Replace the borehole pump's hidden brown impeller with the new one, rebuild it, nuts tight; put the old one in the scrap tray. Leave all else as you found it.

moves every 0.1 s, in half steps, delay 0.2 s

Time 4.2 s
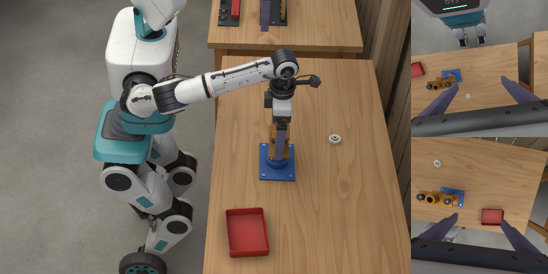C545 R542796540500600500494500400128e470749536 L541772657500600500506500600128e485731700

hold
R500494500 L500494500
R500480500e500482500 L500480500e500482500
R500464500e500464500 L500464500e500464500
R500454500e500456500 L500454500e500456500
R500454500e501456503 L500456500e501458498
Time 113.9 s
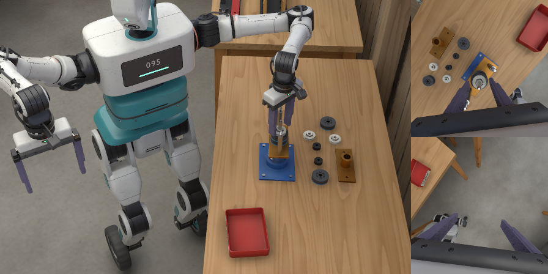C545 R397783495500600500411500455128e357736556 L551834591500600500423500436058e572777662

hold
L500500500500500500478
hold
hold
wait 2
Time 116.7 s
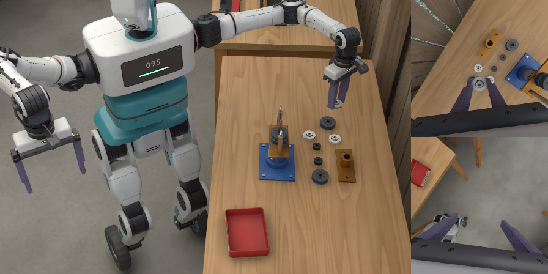C545 R397783495500600500411500455128e357736556 L603835621499600500423500436040e569783685

L553586530
L541592523
L529592514
L515582506
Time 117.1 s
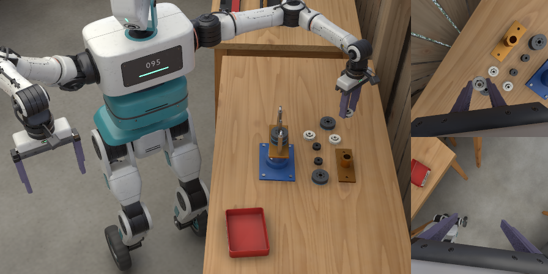C545 R397783495500600500411500455128e357736556 L616854628499600500424500436040e568785686

L504566501e506504491
L500542500e504500495
L500524500500500500518e501498496
L500510500500500500500
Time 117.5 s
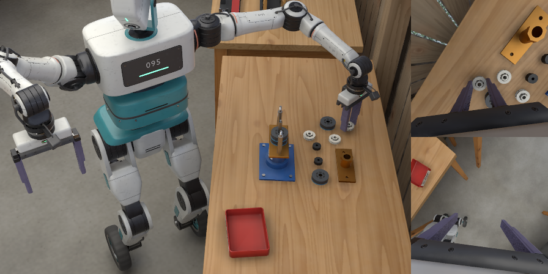C545 R397783495500600500411500455128e357736556 L619870630500600500423500436040e569787684

hold
hold
L500500500
hold
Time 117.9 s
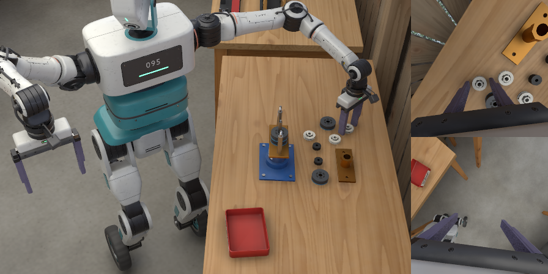C545 R397783495500600500411500455128e357736556 L619873629500600500423500436058e569787683

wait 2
L498478499500500500514
L494454498
L481432488
L462420476
L445420470
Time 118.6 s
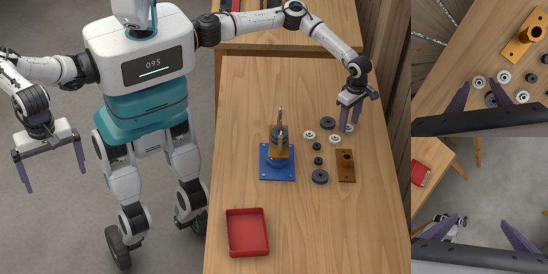C545 R397783495500600500411500455128e357736556 L618868629500600500423500436058e569786684

L435424463
L430430459
L426434458
L423438456
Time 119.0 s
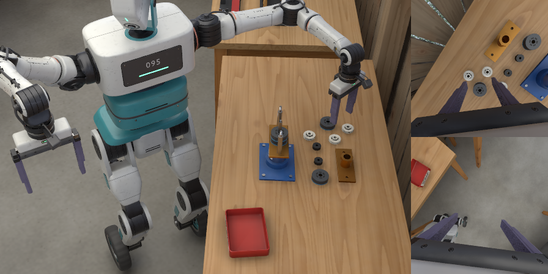C545 R397783495500600500411500455128e357736556 L607850623501600500423501436072e568784687

L422440454
L420442453
L418446452
L418448452e507474462
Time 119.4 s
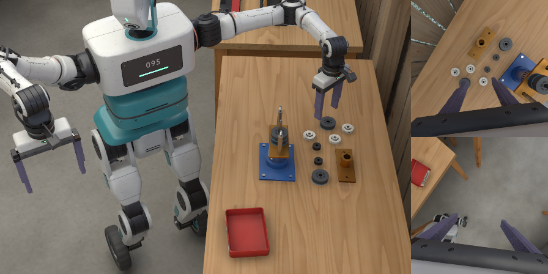C545 R397783495500600500411500455128e357736556 L591836613501600500423501436072e569783684

L416452452
L414456451
L415464449
L416478452
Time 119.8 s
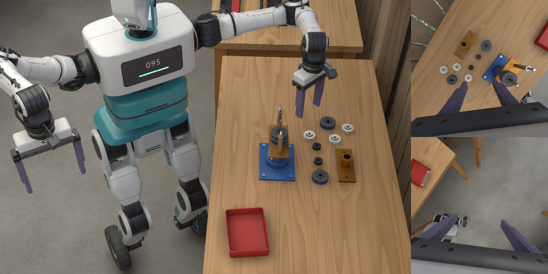C545 R397783495500600500411500455128e357736556 L572824603501600500423501436072e571778675

L425498457
L451528472
L477554487
L493574495
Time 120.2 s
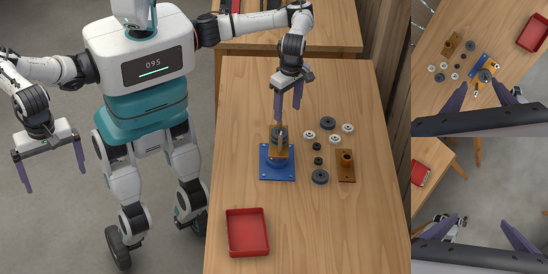C545 R396783495500600500411500455128e357736556 L554820593501600501423501436072e571773662

L500580500e503522514
L500566500e502514512
L500544500
L500522500
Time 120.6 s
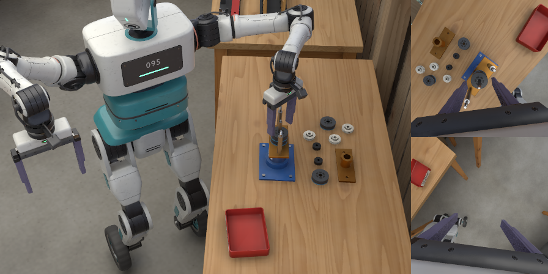C545 R397783495500600500411500455128e357736556 L551834591500600501424501436072e572777662

L500508500
hold
L500498500500500500460
L500498500500500500460
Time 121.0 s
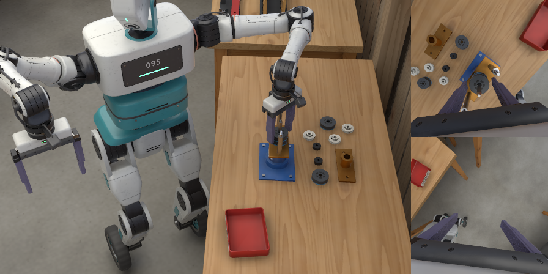C545 R397783495500600500411500455128e357736556 L551841591500600500423500436072e572779663

L500500500498500499460
hold
L500500500500500500460
L502500501502500501490
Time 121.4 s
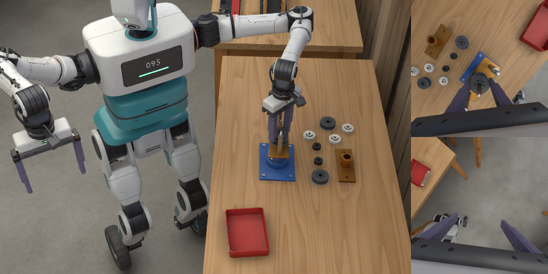C545 R397783495500600500411500455128e357736556 L551840591500600500423500436055e572779663

L500500500500500500490
L500500500500500500490
hold
hold
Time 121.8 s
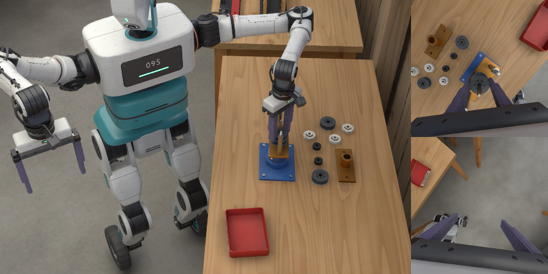C545 R397783495500600500411500455128e357736556 L551840591500600500423500436055e572779663

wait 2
L500480500
L500454500
L500426500
L500408500
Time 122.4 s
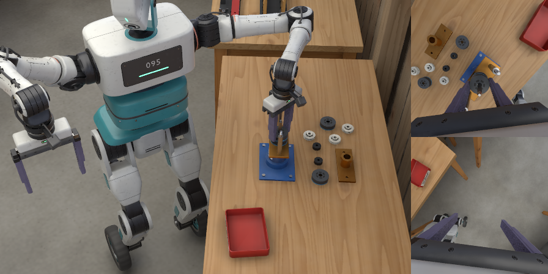C545 R397783495500600500411500455128e357736556 L551839591500600500423500436055e572778663

L504398501
L510400508
L525416523e494472509
L545438539
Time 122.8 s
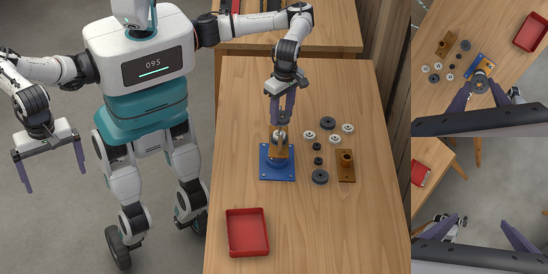C545 R397783495500600500411500455128e357736556 L552820591500600500423500436055e571773661

L562470555
L574502564
L577526565
L574540562
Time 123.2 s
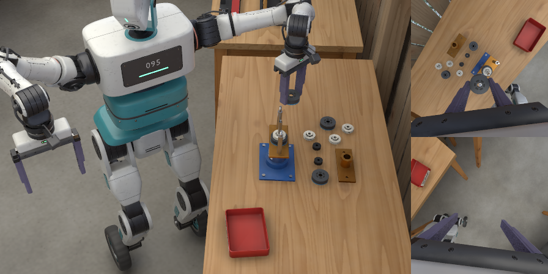C545 R396783495500600500411500455128e357737556 L561806599500600500423500436055e570770666

L571548560
L569552560
L567556559
L566560556
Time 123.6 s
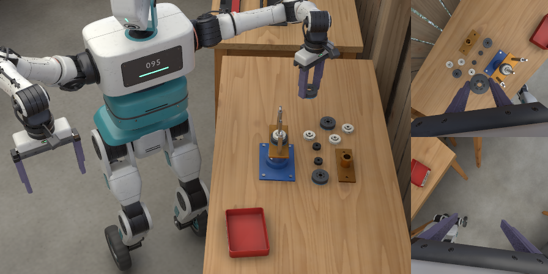C545 R397783495500600500411500455128e357737556 L577814613500600500423500436055e569778681

L565562554
L563564553
L563566553
L561568552
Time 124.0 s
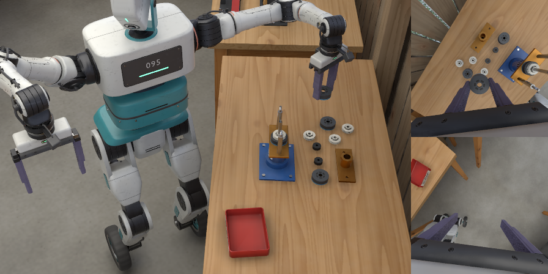C545 R397783495500600500411500455128e357737556 L592827625499600500423500436055e566784692

L559570551
L558570549
L556574548
L552576547
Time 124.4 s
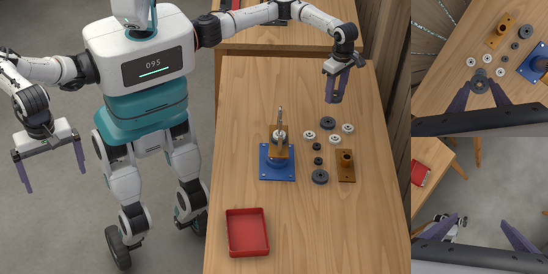C545 R397783495500600500411500455128e357737556 L605842637499600500423500436055e563786698

L548576541
L541574533
L523564518
L508552507
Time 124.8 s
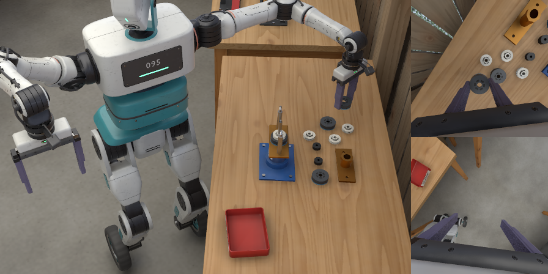C545 R397783495500600500411500455128e357737556 L617859647499600500423500436055e563786699

L502538501
L500524500500500500517
L498510499500500500500
hold
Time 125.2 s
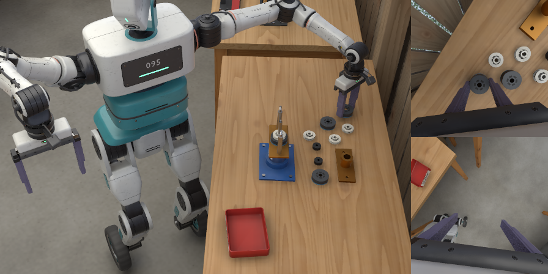C545 R397783495500600500411500455128e357737556 L620871650500600500423500436055e564787697

hold
hold
hold
L500500500
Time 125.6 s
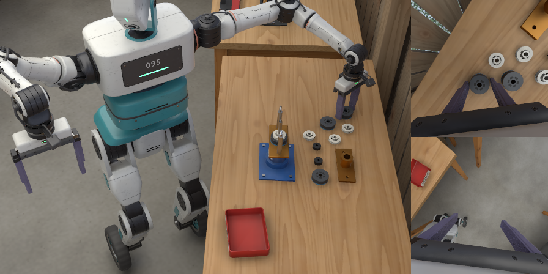C545 R397783495500600500411500455128e357737556 L620872650500600500423500436072e564787697

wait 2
L500480500
L497458497500500500486
L485444488
L470438473
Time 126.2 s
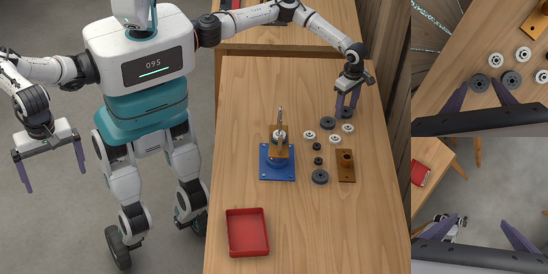C545 R397783495500600500411500455128e357737556 L620869650500600500423500436072e564787697

L452434459
L441434449
L435436442
L431440440
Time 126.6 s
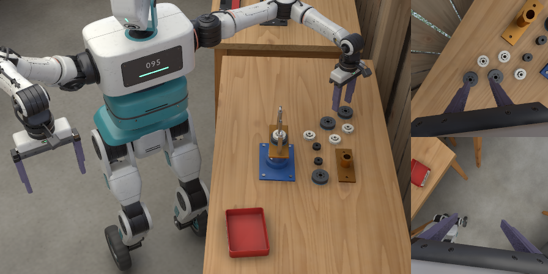C545 R397783495500600500411500455128e357737556 L612855643501600500423500436058e562786700

L429442440
L430444438
L428446437
L426448436
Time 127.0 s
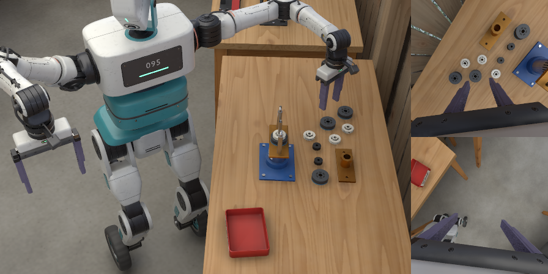C545 R397783495500600500411500455128e357736556 L597842630501600500424501436058e564785697

L426450436
L426452436
L424454436e517480442
L423456435e514474437
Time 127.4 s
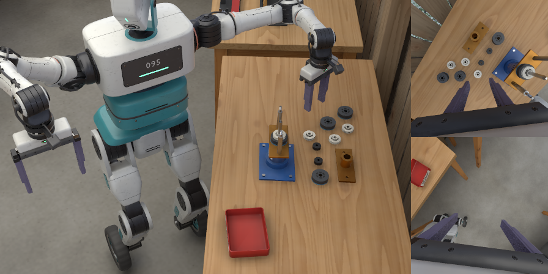C545 R397783495500600500411500455128e357736556 L581830616501600500424501436058e567784688

L423462435
L423468433
L425480434
L432498443
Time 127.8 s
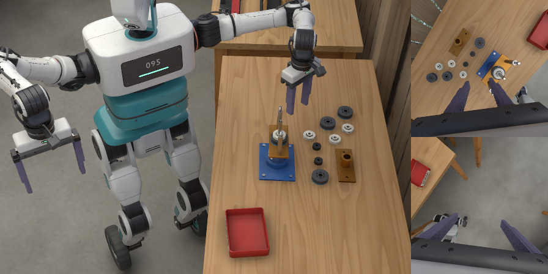C545 R396783495500600500411500455128e357736556 L564821601501600501423501436058e571779674

L456528463
L481554484
L496574494
L501580498e502520516
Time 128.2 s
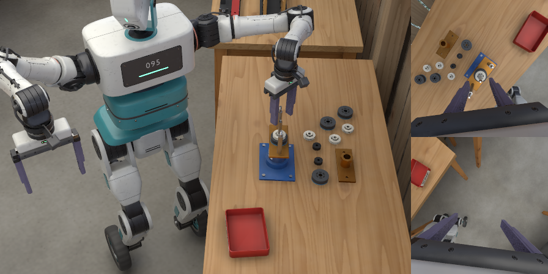C545 R396783495500600500411500455128e357736556 L552824591501600501423501436058e571777660

L500566500e501514513
L499544502
L500524500
hold
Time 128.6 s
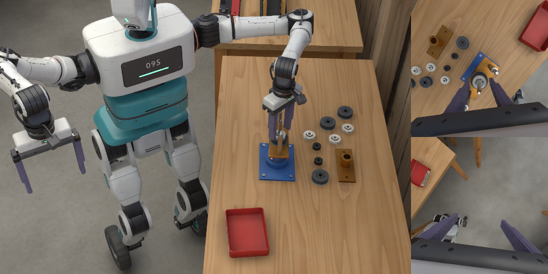C545 R396783495500600500411500455128e357737556 L551839591500600501423501436058e572781662

hold
L500498500500500500478
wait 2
L500500500
hold
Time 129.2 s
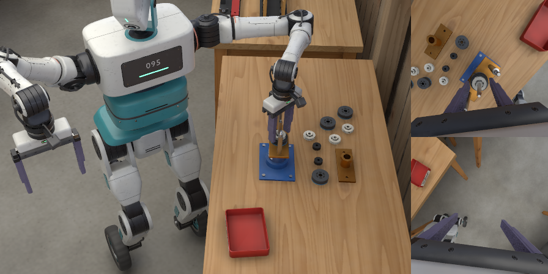C545 R397783495500600500411500455128e357737556 L551841591500600500423500436058e572782662

hold
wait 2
L500480500
L500454500
L500424500
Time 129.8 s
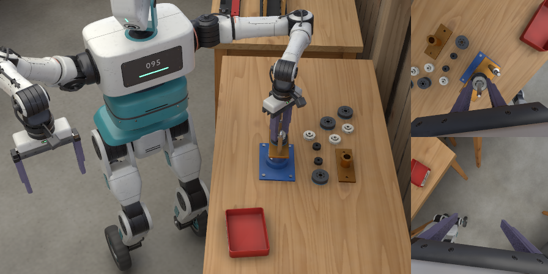C545 R397783495500600500411500455128e357737556 L551841591500600500423500436040e572782662

L500406500500500500500
L504396501
L511398504e494460487
L532416511e493456502
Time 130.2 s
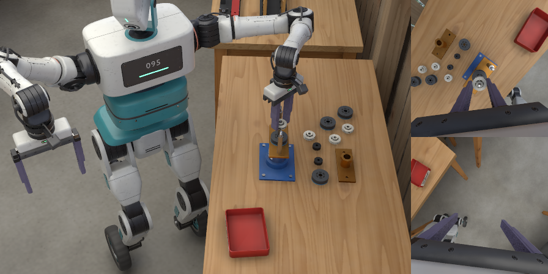C545 R397783495500600500411500455128e357737556 L551826591500600500423500436040e572778660

L554440517e493460519
L577478524e497486533
L590510527
L594536529
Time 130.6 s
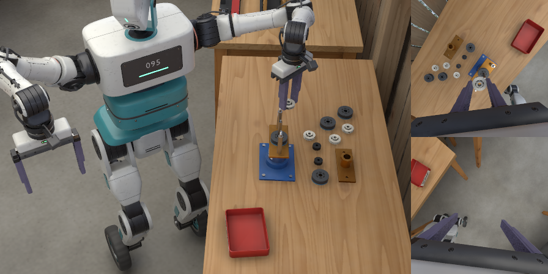C545 R396783495500600500411500455128e357737556 L558807593500600500423500436040e570769661

L590550527
L586558528
L582564526
L580568525
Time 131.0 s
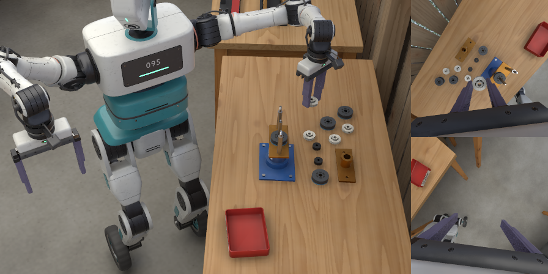C545 R397783495500600500411500455128e357736556 L578813599499600500423499436040e571773668

L578570525
L575570523
L573572522
L571576522
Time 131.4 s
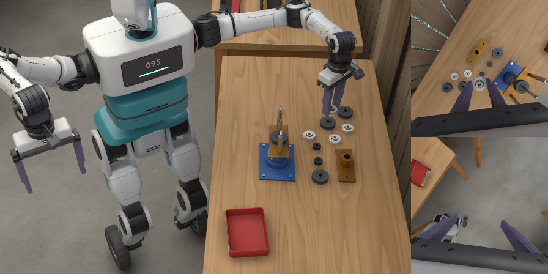C545 R397783495500600500411500455128e357736556 L596828605499600500423500436040e571778673

L569578521
L567580520
L564582519
L556582516
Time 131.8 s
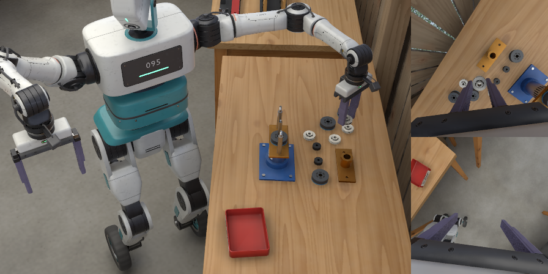C545 R397783495500600500411500455128e357736556 L611844610499600500423500436040e571782672

L547580512
L529570507
L513558501
L503540499
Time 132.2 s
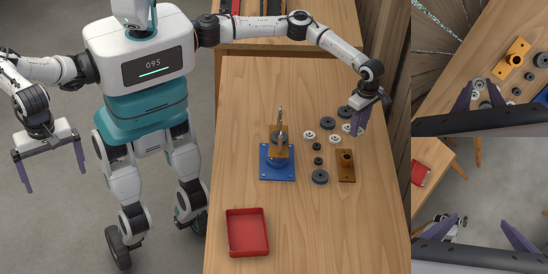C545 R397783495500600500411500455128e357736556 L624863614499600500423500436040e572787667

L499524497500500500518
L498510499500500500500
L498504499
L500502500
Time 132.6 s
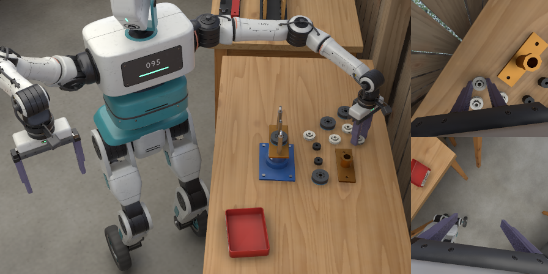C545 R397783495500600500411500455128e357736556 L626872614500600500423500436040e572790664

hold
hold
hold
L500480500500500500514
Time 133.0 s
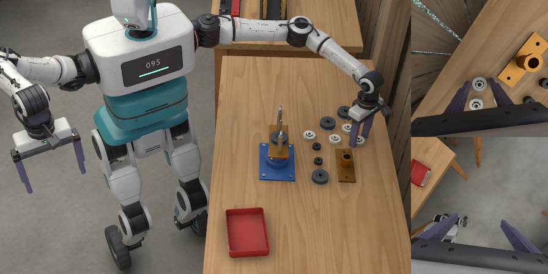C545 R397783495500600500411500455128e357736556 L626873614500600500424500436058e572790664

L496460499
L481444494
L461436489
L445430482
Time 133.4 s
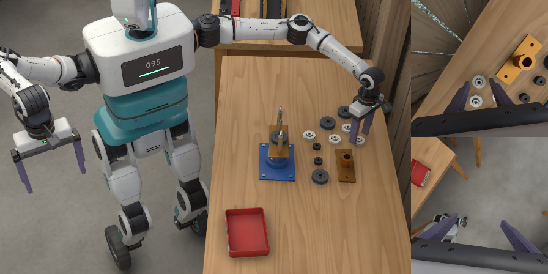C545 R397783495500600500411500455128e357736556 L625867614500600500424500436058e572789665

L432430477
L423432476e495480524
L422436475e495480517
L419438476
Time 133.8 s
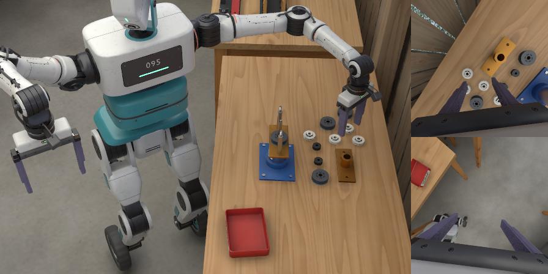C545 R397783495500600500411500455128e357736556 L612852609501600500423501436072e571785672

L417440476
L416442473
L414444472499500502500
L412446472
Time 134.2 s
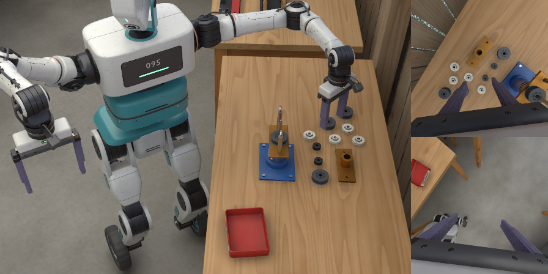C545 R397783495500600500411500455128e357737556 L594838604501600500424501436072e571781675

L412448472
L412452472
L409456470
L409466470e499472459
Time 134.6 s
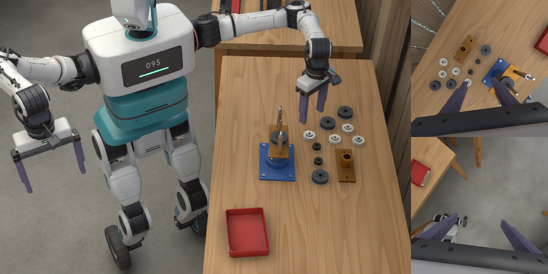C545 R397783495500600500411500455128e357737556 L575826598501600500424501436072e571778672

L412476472
L431500479
L454528486
L479556494
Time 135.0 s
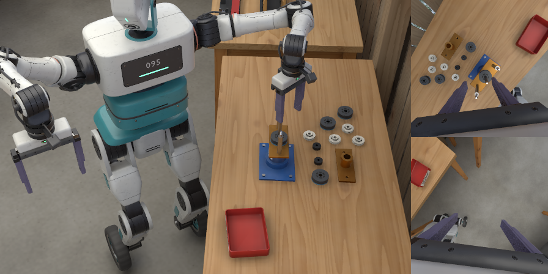C545 R396783495500600500411500455128e357736556 L555819592501600500424501436072e571773663

L494576498
L500584500
L502578501
L502562501
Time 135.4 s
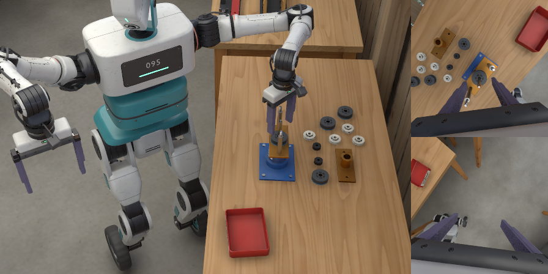C545 R397783495500600500411500455128e357736556 L551833591501600500424501435072e571776662

L500542500
L500522500
hold
hold
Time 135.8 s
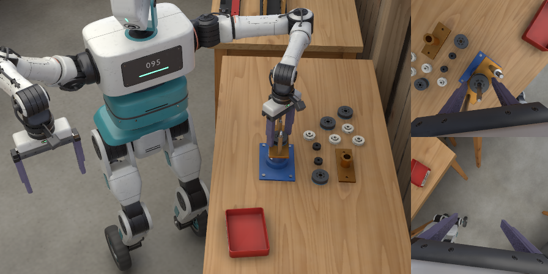C545 R397783495500600500411500455128e357736556 L551845591500600500424500436072e572781663

L500498500500500500460
L500498500500500500460
L500500500500500500460
L500500500
hold
L500500500500500500460
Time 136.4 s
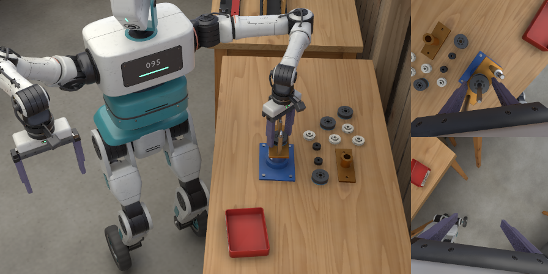C545 R397783495500600500411500455128e357736556 L551845591500600500424500436072e572781663

L500500500500500500490
L500500500500500500490
L500500500500500500490
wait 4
L500478500
L500452500
L498424499e498472495
